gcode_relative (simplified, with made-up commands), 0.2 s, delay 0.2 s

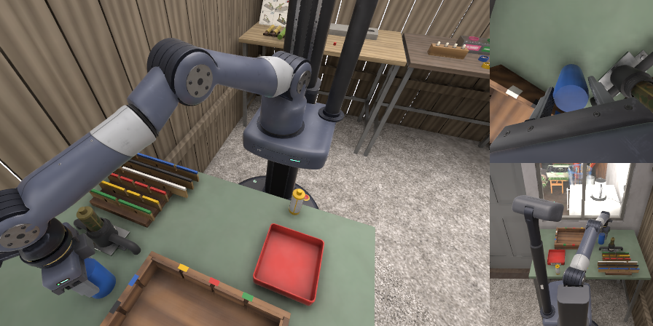R 683 -233 70, 1 0 -100, -55 -83 -1, 64. Base. Camera 715 136 590, -64 -26 -72, -38 92 0

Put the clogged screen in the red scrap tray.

G91 G1 X-4.1 Y-4.0 Z41.1
